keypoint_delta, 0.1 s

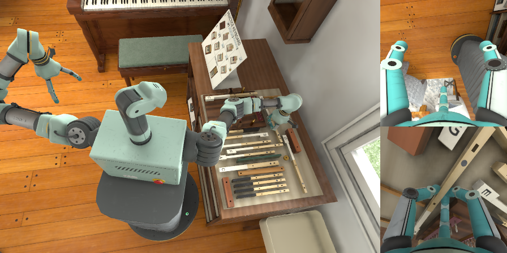R 532 1057 584, 0 100 0, -98 0 -22, 7, tips 0 -16 145, 5 7 141, -6 7 142. L -540 782 611, 0 100 0, 84 0 54, 142, tips 0 82 147, 71 -41 147, -71 -41 147. Base. Camera 1082, 4 88 47, 100 -5 0

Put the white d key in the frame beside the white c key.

R499475500506500502495500499t500524486i480484483m521484483 L500500500 B500500500
